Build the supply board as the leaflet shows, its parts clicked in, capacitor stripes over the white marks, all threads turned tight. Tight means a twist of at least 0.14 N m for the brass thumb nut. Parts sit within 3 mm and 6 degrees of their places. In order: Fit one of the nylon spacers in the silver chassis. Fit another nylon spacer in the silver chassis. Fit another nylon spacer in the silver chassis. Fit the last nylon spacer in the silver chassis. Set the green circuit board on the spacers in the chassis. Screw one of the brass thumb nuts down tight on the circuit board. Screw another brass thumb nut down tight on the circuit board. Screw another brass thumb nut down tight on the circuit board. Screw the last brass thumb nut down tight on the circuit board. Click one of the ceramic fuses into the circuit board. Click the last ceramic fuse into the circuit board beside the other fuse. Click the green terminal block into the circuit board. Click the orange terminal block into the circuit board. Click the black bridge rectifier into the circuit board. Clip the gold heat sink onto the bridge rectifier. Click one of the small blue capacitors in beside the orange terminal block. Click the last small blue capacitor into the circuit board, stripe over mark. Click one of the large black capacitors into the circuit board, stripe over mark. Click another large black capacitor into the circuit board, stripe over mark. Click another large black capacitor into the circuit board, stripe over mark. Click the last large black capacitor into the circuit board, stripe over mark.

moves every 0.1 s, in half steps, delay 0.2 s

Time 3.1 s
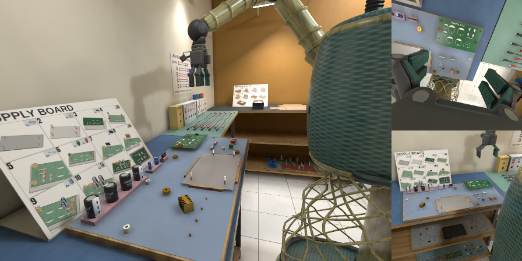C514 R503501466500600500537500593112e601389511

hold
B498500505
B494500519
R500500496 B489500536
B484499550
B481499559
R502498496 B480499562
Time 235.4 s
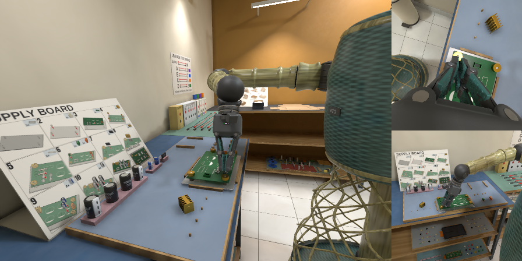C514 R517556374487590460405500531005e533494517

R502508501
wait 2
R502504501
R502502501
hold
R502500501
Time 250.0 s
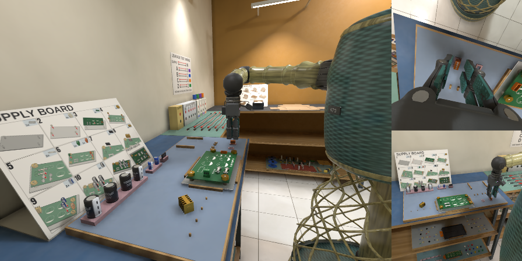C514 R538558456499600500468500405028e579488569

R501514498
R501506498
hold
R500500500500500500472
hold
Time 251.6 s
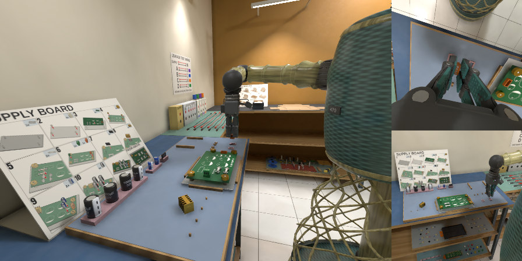C514 R535551448499600500469500405011e568483560

R460494402e419490415
R465506410e431496421
R471516426e447502435
R479524450e465510457
R489524473e480518477
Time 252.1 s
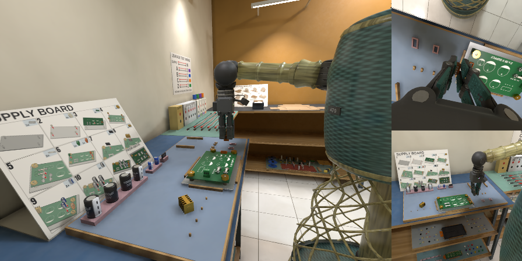C514 R525548424500600501469501405011e550480541

R494518488e491516491
R499510497e498506499
R500504500e501502503
Re501500503
R500500500
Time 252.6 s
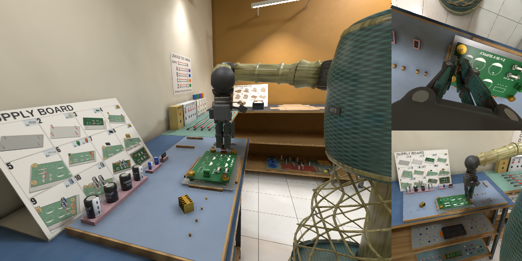C514 R522553417500600500469500405011e544483534

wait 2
R500502500
R503506499
R503508499
R500506500
R500506500
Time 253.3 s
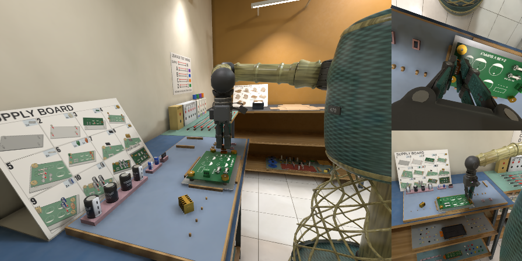C514 R522554417500600500469500405011e544483534

R500506500
R501504498
hold
hold
R500500500
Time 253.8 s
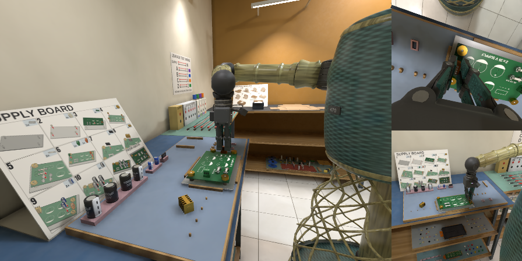C514 R522556417500600500469500405011e544484534

hold
R500504500
R500508500
R500510500
R500510500
R501512498
R500516500
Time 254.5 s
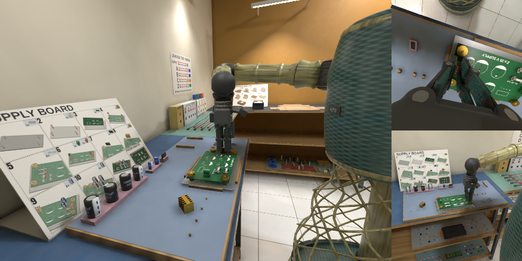C514 R522557417499600500469500405011e544484534

hold
R500514500
R500508500
R500502500
hold
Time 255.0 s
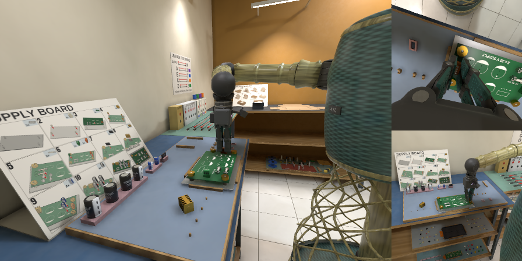C514 R522557417499600500469500405011e543484534

hold
R500502500500500500511
hold
hold
hold
hold
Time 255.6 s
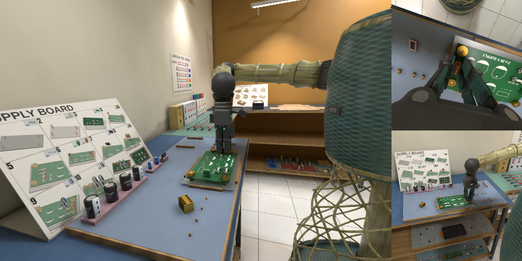C514 R522557417500600500469500405023e543484534

hold
R501482498500502500500e502500505
R496466500500506500500
R471462500500522500500
R441466499500542500500e496480489
R411474500500564500500e491488482
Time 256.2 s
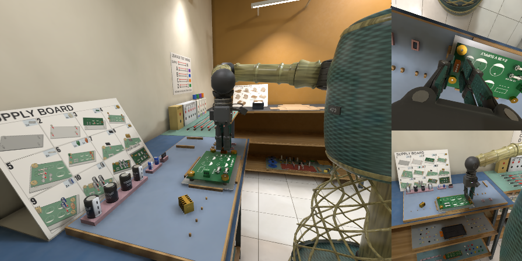C514 R521554417499600500467500406022e544483534

R393482502500582500500e485492475
R385490501500592500500e481490469
R385498501499594502500e478496463
R383504500501594503500e475502459
R388508502501590503500e477502460
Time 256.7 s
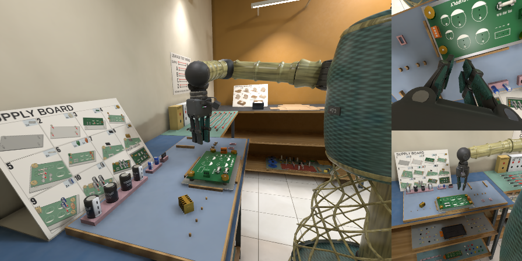C514 R494547417501600500412500452022e540479527

R400516501501578503500e476508458
R416520500501562503500
R443526499499544502500
R464526501499528502500
R484520501501514503500
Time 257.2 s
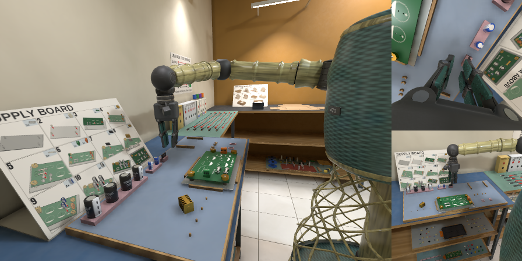C514 R467551417501600500403501522022e534481516

R496510500
hold
R501500498
hold
hold
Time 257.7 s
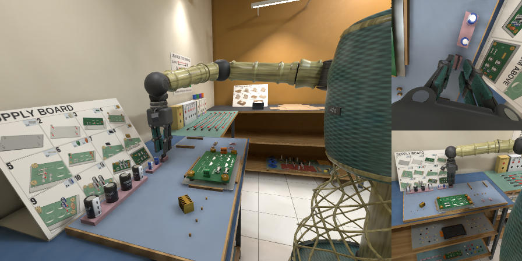C514 R464554417500600500405500532022e533482515

hold
R500510500e499514502
R500522500
R500528500
R500524500
R501514498
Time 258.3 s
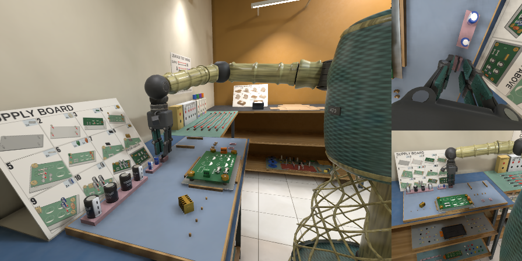C514 R463558418500600500405500531022e533484515

hold
R500500500
R500500500500500500478
hold
hold
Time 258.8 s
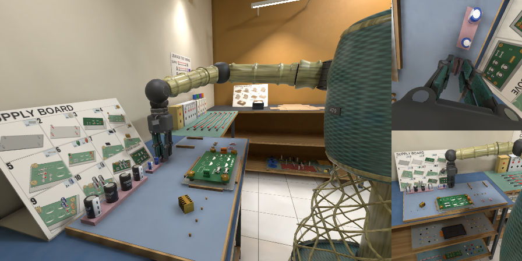C514 R463560418500600500405500531022e532485515

hold
hold
hold
R501482498
R504462495e505484504
R525452476e503478499
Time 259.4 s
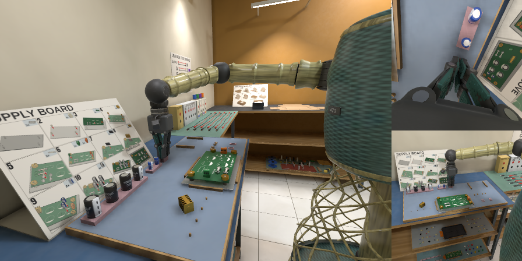C514 R463560417500600500405500531004e532485515

R547456456500500500500e501476494
R568464435e495476482
R583474422e490482473
R588488418e488486465
R588500418e486490460
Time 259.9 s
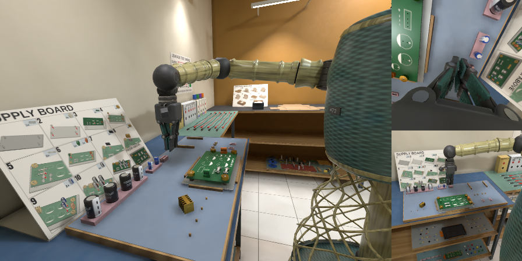C514 R475549406499600500405499531004e532479513

R580510425e486494460
R568516437e486504465
R548524454
R529526472
R513520486
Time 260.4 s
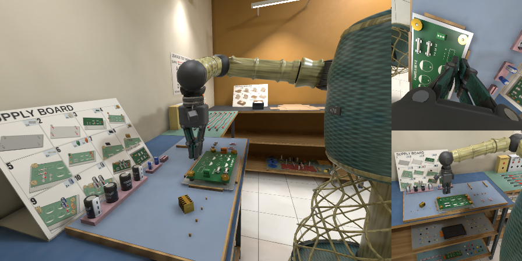C514 R497551387499600500405499531004e529477503

R504510495
hold
hold
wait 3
R500502500
R499504502
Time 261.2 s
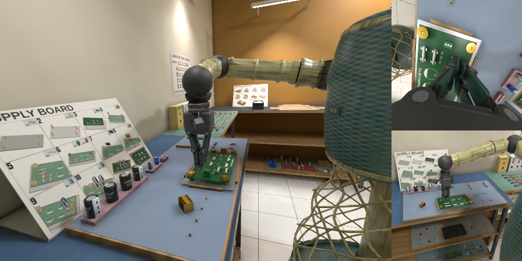C514 R499554384500600500405500531004e527478500

R499506502
R500506500
R501508498
R501508498
R500504500
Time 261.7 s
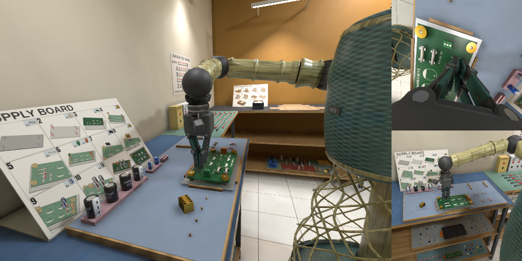C514 R499556384500600500405500531004e527479500

hold
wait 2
R500504500
R500508500
R501510498e498512499
R501510498
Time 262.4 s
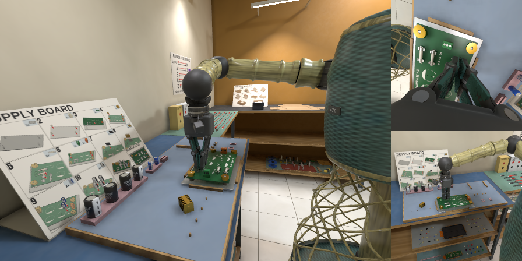C514 R499557384500600500405500531004e527479500

R500514500
R500516500
R500518500
R500514500
R500508500
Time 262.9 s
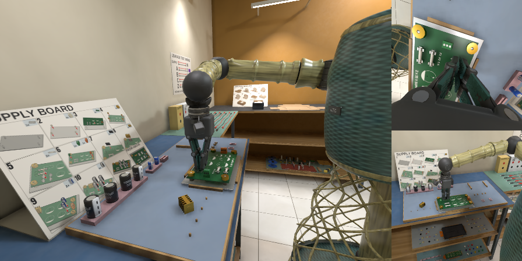C514 R499558384499600500405500531004e527480500

R500502500
R500500500
hold
hold
R500500500500500500510
R500500500500500500509
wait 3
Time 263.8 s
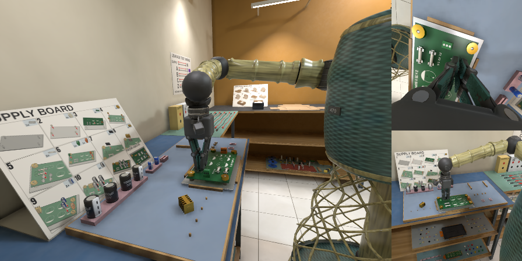C514 R499558384500600500405500531004e527480500

hold
hold
hold
R501484498e501498503
R500468496500498500527e502490501
R494464475500486500500e496484480
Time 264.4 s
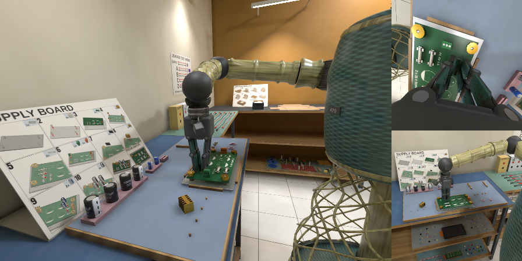C514 R499558384500600500405500531015e527480500

R488468450500472500500e488488455
R481478423500458500500e481500429
R477488405500446500500e477506407
R475496395500438500500e478510392
R475504395499438502500e483518397
